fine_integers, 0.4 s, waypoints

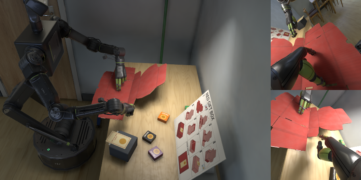R 550 -324 839, 2 0 -100, 48 88 1, 38, tips 26 84 88, 25 135 106, 4 139 114, -10 38 59, -22 37 55. L 480 24 797, 1 0 -100, -12 99 0, 96, tips 15 12 123, 23 -106 124, 8 -106 126, -10 -40 66, -22 -39 60. Base. Camera 641 -1244 1888, -2 74 -67, 100 5 2
55021,-32441,83904,7697,30249,44,3847,2613,8372,8831,2492,13522,10613,415,13916,11386,-978,3757,5882,-2176,3708,5456,47966,2365,79734,-1851,31302,49,9600,1518,1227,12283,2329,-10605,12405,769,-10632,12563,-971,-4031,6635,-2151,-3871,6018,0,0,0

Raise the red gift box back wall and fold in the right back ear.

58321,-33907,81747,6703,29857,-285,3852,2608,8364,8841,2527,13570,10541,474,13988,11327,-996,3799,5939,-2136,3705,5455,49050,2582,78523,-3129,31341,877,9600,1505,1198,12284,2325,-10602,12407,218,-10581,12635,-972,-4036,6619,-2136,-3884,6084,11,-8,-1
